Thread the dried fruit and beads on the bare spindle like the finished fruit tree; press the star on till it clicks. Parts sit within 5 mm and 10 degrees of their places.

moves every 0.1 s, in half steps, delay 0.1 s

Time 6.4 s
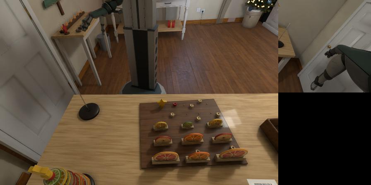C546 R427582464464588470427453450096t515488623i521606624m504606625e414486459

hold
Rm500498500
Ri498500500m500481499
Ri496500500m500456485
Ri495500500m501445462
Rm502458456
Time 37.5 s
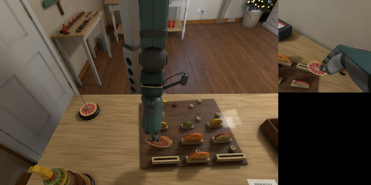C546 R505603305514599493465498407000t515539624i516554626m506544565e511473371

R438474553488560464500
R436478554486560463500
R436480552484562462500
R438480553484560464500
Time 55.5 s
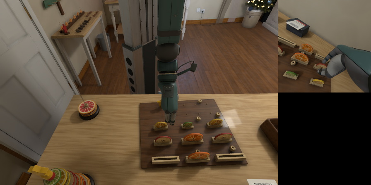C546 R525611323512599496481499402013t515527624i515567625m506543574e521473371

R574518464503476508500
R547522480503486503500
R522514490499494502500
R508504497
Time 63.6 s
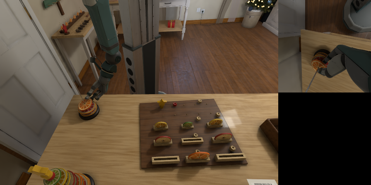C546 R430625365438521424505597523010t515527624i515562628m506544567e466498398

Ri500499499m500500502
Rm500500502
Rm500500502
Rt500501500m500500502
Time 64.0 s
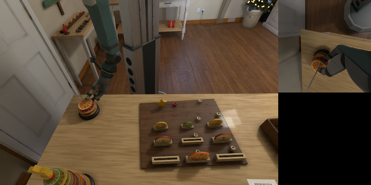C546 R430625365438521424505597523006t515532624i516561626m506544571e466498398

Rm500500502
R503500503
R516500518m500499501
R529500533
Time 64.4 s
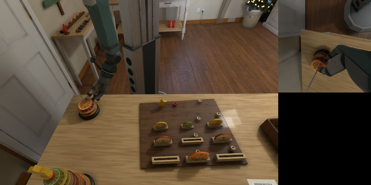C546 R430625366438521424505597523005t515533624i516561626m506544573e466498398

R541498536503494503500
R549496533507484510500t500493500i500507500
R563494525516468518500t500492500i500508500
R577492515522452528500
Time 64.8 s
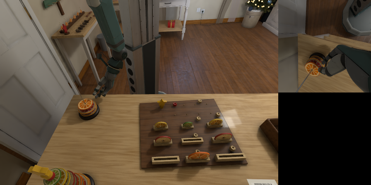C546 R439624373441521422501597526006t515532625i516562626m506543574e466498398

R582490505524442533500
R580488497526440534500
R578488494527438537500t500499500
R575488490525438536500
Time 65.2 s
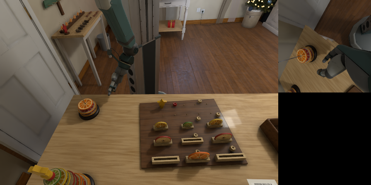C546 R456622374470527408467587537016t515525624i516569626m506543574e471499394

R573488485524438538500
R572486482523438537500
R572488482522438539500
R570488482520436538500
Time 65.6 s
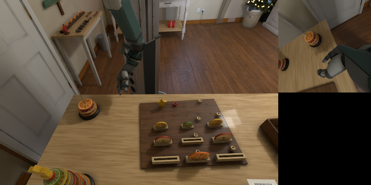C546 R473620372505541409429566526017t515524624i516569626m506543574e477498389

R571488480519436540500
R571490480517436539500
R571492480517436539500
R569492479515438540500
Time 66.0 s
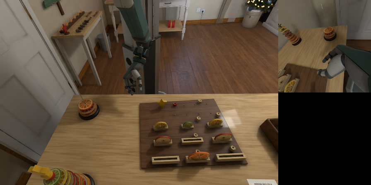C546 R489618369530560425408539495017t515524624i516569626m506543574e486496383

R570492477513436539500
R570494477512436541500
R570496477510436540500
R569496479508436541500
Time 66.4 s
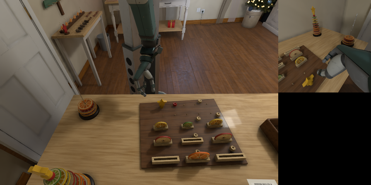C546 R504618365538577450413513453017t515524624i516569626m506543574e498493377

R569498479508436541500
R569500479505436542500
R571502480503436541500
R571502480502438543500
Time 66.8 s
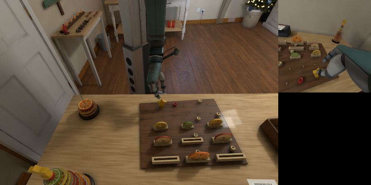C546 R518618362530591472443493418017t515524624i516569626m506543574e512490373

R569504479500438542500
R569506479498438543500
R568508481496438542500
R570512482495438544500
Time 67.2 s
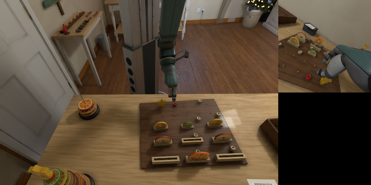C546 R532619358510598481491482402017t515524624i516569626m506543574e526488372

R568514481493438543500
R568516481491438544500
R566518480489440543500
R564522481486440544500
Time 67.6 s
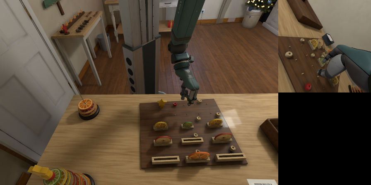C546 R545622353486596475543483411017t515524624i516569626m506543574e540489374

R560524479485444542500
R554528479486450540500
R540526479488462530500
R523522484492478518500
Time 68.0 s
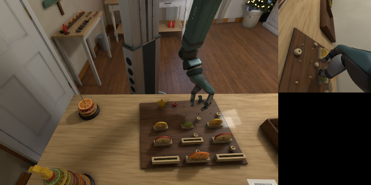C546 R557627348471585456579495438017t515524624i516569626m506543574e550494378

R510512492497490507500
hold
R502500501
R502500501500500500500
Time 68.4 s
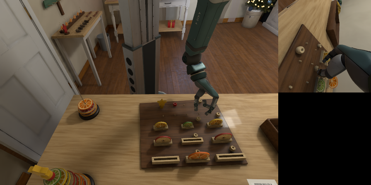C546 R560630345469581450585500447017t515524624i516569626m506543574e552497379

R499504497
R492516490500502500500
R486528483500504500500
R485534480500506500500
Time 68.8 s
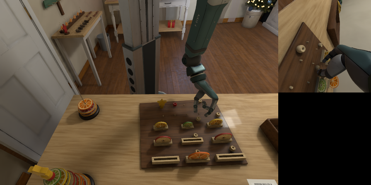C546 R559632344468581450584500446017t515524624i516569626m506543574e551498379

R489528482t500506500i500495500
R495516491500502500500
Ri500494500
R499500502t500505500i500494500
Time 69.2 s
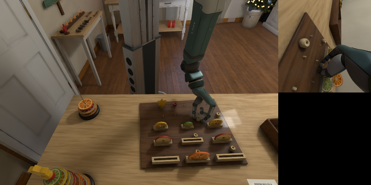C546 R557637341467581451583500444010t515529625i516565626m506543574e548504381

Rt500504500i500493500
Rt500505500i501493500
Rt500503499i501495498
Rt500505498i501493497m500500498
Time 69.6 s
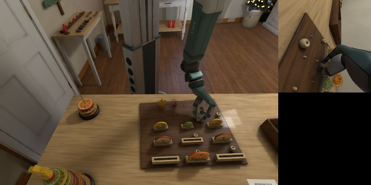C546 R557637341467581451583500444006t515531625i515562627m506543574e548504381

Ri501494497m500500497
Ri501496499m500500497
R500498500t501504499m500500497
R500486500m500500497
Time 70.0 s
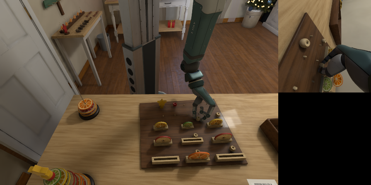C546 R557637341467581451583500444006t515531624i516561626m507543571e548504381

R496474500t501504499i500496499
R482462501500504500500
R463452503500508500500
R435442507500516500500
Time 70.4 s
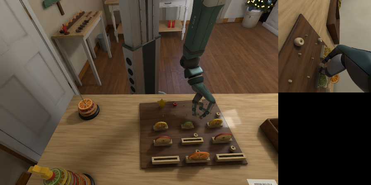C546 R554631341466581452582500443006t515531624i516561626m507543569e548499379

R409438511500522500500
R395440513500526500500
R388444514500528500500
R385448515499528502500t500505499
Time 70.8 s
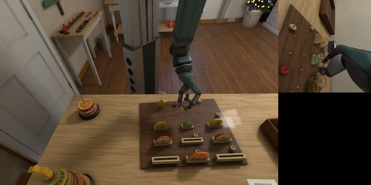C546 R535618344459581458571500430006t515531624i515561626m507543569e537487373

R383450515499530502500i501495499m500500499
R381452514499530502500t501506499
R381452514502530501500i501494498m500501498
R381454514502530501500
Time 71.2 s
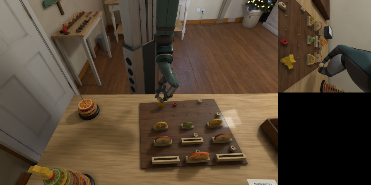C546 R511607348451581468555500416006t515531624i516561626m507544568e519476371

R381456515499530502500
R381456515499530502500
R381456515500530500500
R380456517500530500500
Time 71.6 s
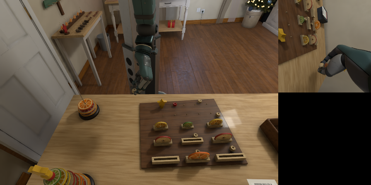C546 R486597351445581480534500406006t516531625i516561625m507545567e500466374

R380458517500528500500
R380460517499528502500
R378462516500528500500
R378464516502526501500
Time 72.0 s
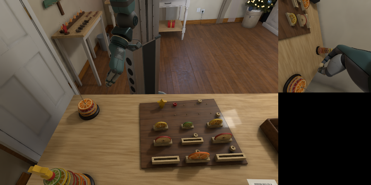C546 R460588355442581492513500401006t516531625i516561625m507545567e483456382

R380466517501524503500
R386472518499522502500
R398482517500520500500
R424496511500514500500
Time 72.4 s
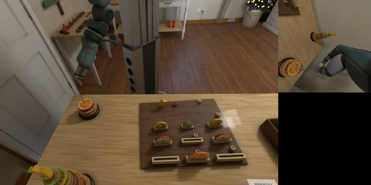C546 R435581358441581502496500400006t516531625i516561625m507545567e471449392

R452508509500508500500t500505498i500496499
R478508505m500499501
Rt500504499
hold
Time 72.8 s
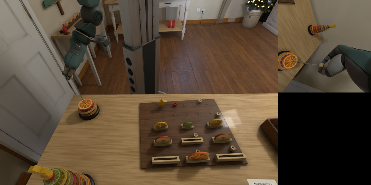C546 R426582360442581506490500400006t515531624i515561626m507544567e467450396

hold
R500508500500500500500
R498518499
R499520497
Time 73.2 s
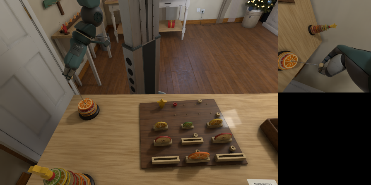C546 R426583360442581506490500400006t515531624i515561626m507544567e466451396

R501518498
R502522501
R502532501
R500554500
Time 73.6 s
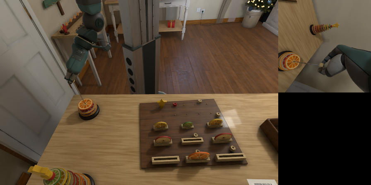C546 R426588360442581506490500400006t515531624i515561626m507544567e466455395

R500574500
R500582500
R501584498
R503586499
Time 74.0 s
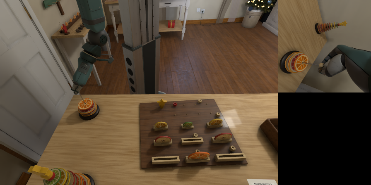C546 R426604360442581506490500400006t515531624i515561626m507544567e464470394

R503582499
R502568501
R502548501t500504499i501497499
R503526499t500501500i500499500
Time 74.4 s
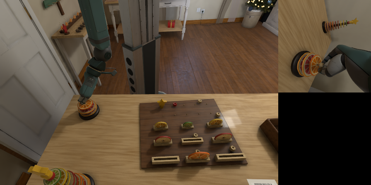C546 R426621360442581506490500400006t515531624i515561626m507544567e465487395

R501508498t500499500i500501500
Rt500496500i499503500
Rt500495500i500505500
Rt500493500i500508500m500500502
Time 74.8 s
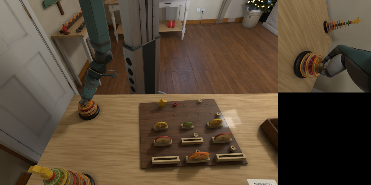C546 R426623359442581506490500400010t515529624i515563626m507544567e466491395

Rt500496500i500505500m500500505
hold
Rm500499503
Rm499500502
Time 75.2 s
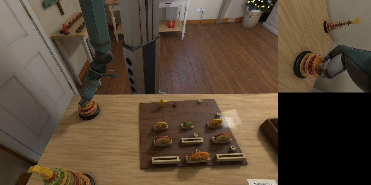C546 R426623359442581506490500400017t515524624i515569626m507543572e466491395

Rm499500502
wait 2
R513484500500498500500
R528466497500496500500
R538456493500494500500
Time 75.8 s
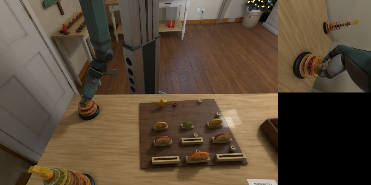C546 R428620359442581505491500400017t515524624i515569626m506543574e466489395

R550454488499494497500t500501500i500498500
R572458474497492492500t500505499i500494499m500501499
R592464459495492487500t500503500i500497500m500501500
R603474448495492482500t500504499i500496499
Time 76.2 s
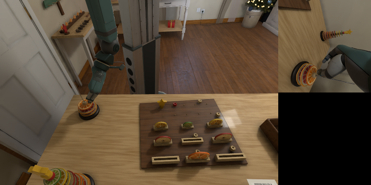C546 R441611355445583500497498400014t515526624i515566625m506543573e470479389

R606484443496492480500t500499500i499500500m500500501
R606490441496492480500t500500501i500501500
R608494437496492480500i500501500
R609498436497494479500
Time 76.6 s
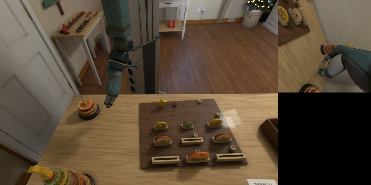C546 R464608343457590494503495400013t515527625i515566625m506544574e483472381

R609498436497494477500
R609500436499496478500t500500499
R609500436499496478500
R609500436501496478500
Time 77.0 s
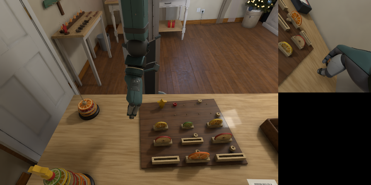C546 R487608329473596492505493400012t515527625i516566625m506544574e498471374

R609502436503498479500
R609504436503498479500
R609506436502500481500
R609508436505502480500
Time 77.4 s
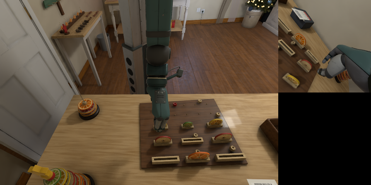C546 R511609315487599494506495400013t515527624i516566625m506544574e513472371

R606510437505502480500
R603514439506502483500
R594518444505504485500
R569522459503504488500
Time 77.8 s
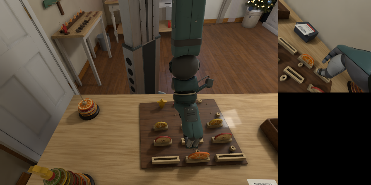C546 R534612302501600499503499400013t515527624i516566625m506544574e526479371

R544524476502502492500
R520514490
R508504497
hold
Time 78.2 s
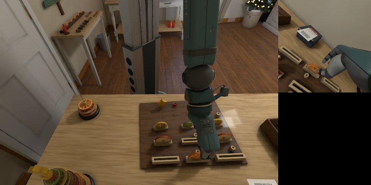C546 R542615297505600500501500400013t515527624i516566625m506544574e531488372

hold
R500520500
R502538501
R502542501
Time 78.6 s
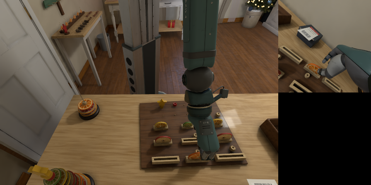C546 R542618297506600500502500400013t515527624i516566625m506544574e531490373

R503534499t500504500i500496500
R502520501
R500506500i500496500
Rt500503500i500496500
